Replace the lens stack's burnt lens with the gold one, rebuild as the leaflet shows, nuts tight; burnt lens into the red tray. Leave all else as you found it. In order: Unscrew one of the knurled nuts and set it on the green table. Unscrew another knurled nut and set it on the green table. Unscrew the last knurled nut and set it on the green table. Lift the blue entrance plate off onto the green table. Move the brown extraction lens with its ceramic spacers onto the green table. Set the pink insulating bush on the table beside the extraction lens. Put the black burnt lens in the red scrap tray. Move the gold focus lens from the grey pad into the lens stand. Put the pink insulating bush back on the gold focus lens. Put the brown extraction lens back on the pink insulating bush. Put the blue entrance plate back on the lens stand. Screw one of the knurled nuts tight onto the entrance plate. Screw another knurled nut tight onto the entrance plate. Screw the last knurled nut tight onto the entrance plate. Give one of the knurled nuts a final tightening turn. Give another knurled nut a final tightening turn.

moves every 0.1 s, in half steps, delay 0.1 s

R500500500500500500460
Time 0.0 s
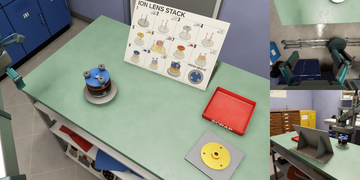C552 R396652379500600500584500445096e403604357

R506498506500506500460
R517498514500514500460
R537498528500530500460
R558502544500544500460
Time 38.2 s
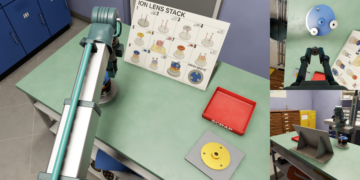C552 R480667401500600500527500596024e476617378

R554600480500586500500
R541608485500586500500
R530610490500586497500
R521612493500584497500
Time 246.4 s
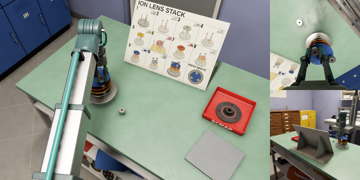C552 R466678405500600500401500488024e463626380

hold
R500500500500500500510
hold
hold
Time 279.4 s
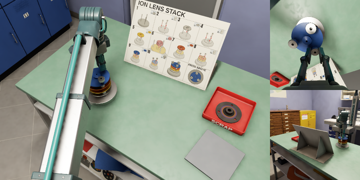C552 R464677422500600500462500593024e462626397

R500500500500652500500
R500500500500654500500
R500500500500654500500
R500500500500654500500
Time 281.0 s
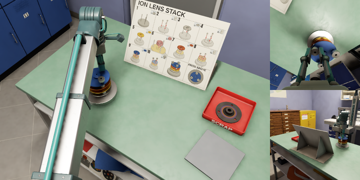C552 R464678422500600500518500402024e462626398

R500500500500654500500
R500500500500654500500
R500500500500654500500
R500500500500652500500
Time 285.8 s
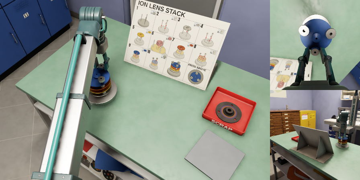C552 R464678422500600500404500529034e462626398

hold
hold
hold
hold
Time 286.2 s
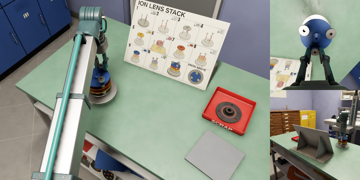C552 R464678422500600500404500528026e462626398

R500500500500508500500
R500500500500546500495
R500500500500592500500
R500500500500628500500
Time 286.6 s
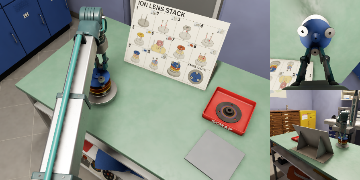C552 R464678422500600500408500540026e462626398

R500500500500644500500
R500500500500650500500
R500500500500652500500
R500500500500652500500
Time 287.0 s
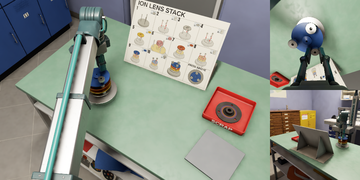C552 R464678422500600500462500592026e462626398

R500500500500652500500
R500500500500654500500
R500500500500654500500
R500500500500654500500
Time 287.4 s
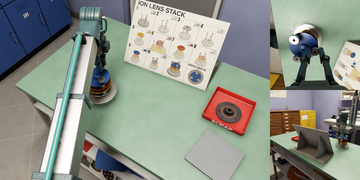C552 R464678422500600500543500590026e462626397

R500500500500652500500
R500500500500652500500
R500500500500652500500
R500500500500654500500
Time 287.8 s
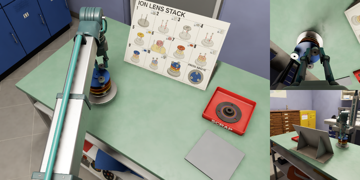C552 R464678422500600500596500528026e462626397

R500500500500654500500
R500500500500652500500
R500500500500652500500
R500500500500652500500
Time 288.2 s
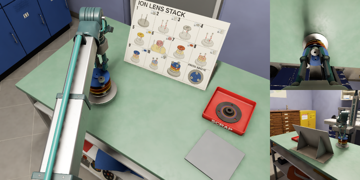C552 R464678422500600500585500448026e462626397

R500500500500654500500
R500500500500654500500
R500500500500652500500
R500500500500652500500
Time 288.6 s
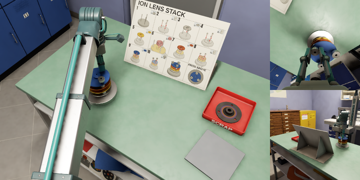C552 R464678422500600500518500402026e462626397

R500500500500652500500
R500500500500654500500
R500500500500654500500
R500500500500654500500
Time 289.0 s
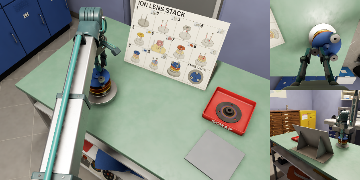C552 R464678422500600500439500421026e462626397

R500500500500644500500
R500500500500606500500
hold
R500500500500526500500
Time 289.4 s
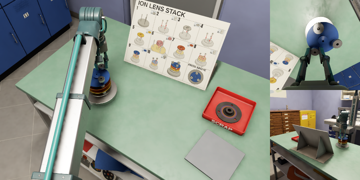C552 R464678422500600500402500481026e462626398

hold
hold
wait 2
R500500500500500500510
R500500500500500500508
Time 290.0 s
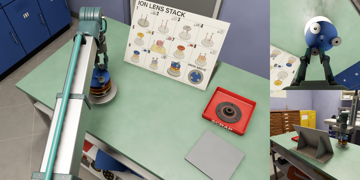C552 R464678422500600500401500487026e462626398

hold
hold
hold
hold
R500500500500474500500
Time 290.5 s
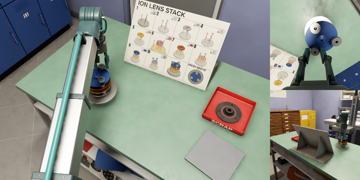C552 R464678422500600500401500487034e462626398

R500500500500430500500
R500500500500388500500
R500500500500362500500
R500500500500352500500
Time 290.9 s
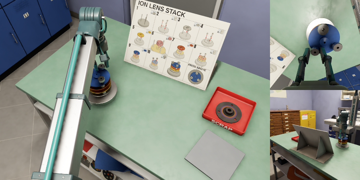C552 R464678422500600500413500451034e462626398

R500500500500348500500
R500500500500348500500
R500500500500348500500
R500500500500348500500
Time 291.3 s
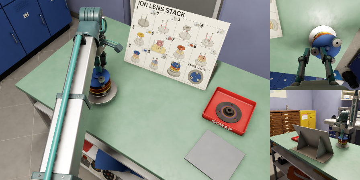C552 R464678422500600500477500403034e462626397

R500500500499348501500
R500500500499348501500
R500500500500346500500
R500500500500346500500
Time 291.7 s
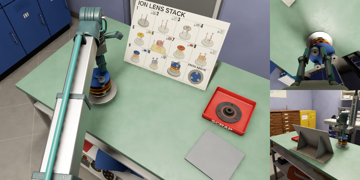C552 R464678422500600500556500417034e462626397

R500500500500346500500
R500500500500348500500
R500500500500348500500
R500500500500348500500
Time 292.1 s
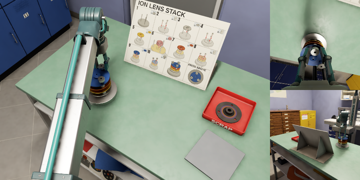C552 R464678422500600500599500487034e462626397

R500500500500348500500
R500500500500348500500
R500500500500348500500
R500500500500346500500
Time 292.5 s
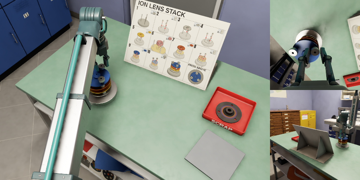C552 R464678422500600500576500565034e462626397

R500500500500346500500
R500500500500348500500
R500500500500348500500
R500500500500348500500
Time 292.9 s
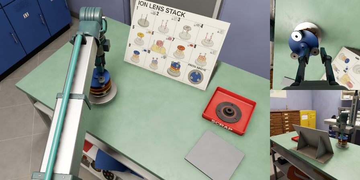C552 R464678422500600500503500600034e462626398

R500500500500348500500
R500500500500348500500
R500500500500346500500
R500500500500372500500
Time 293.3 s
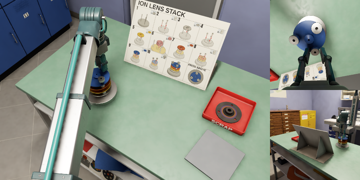C552 R464678422500600500428500569034e462626398

R500500500500416500500
hold
hold
R500500500500496500488
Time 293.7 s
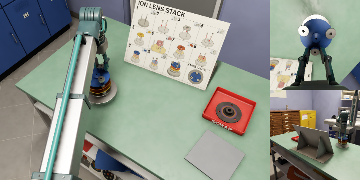C552 R464678422500600500404500530034e462626398

hold
hold
hold
hold
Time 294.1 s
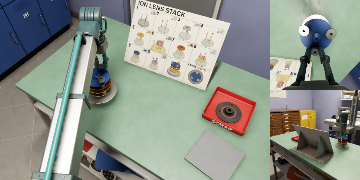C552 R464678422500600500404500528024e462626398

hold
R500500500500526500500
R500500500500570500496
R500500500500612500500
R500500500500638500500
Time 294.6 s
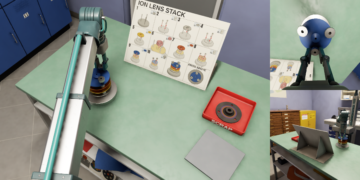C552 R464678422500600500408500540024e462626398

R500500500500648500500
R500500500500652500500
R500500500500652500500
R500500500500652500500
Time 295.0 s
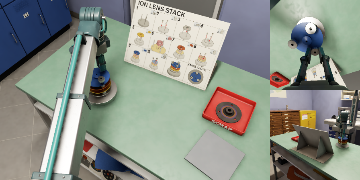C552 R464678422500600500462500593024e462626398

R500500500500652500500
R500500500500652500500
R500500500500652500500
R500500500500654500500
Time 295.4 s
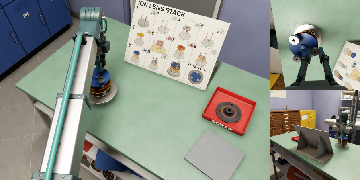C552 R464678422500600500543500590024e462626398

R500500500500654500500
R500500500500654500500
R500500500500652500500
R500500500500652500500
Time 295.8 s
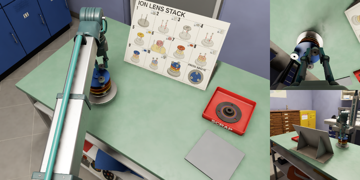C552 R464678422500600500596500528024e462626397

R500500500500652500500
R500500500500652500500
R500500500500654500500
R500500500500654500500
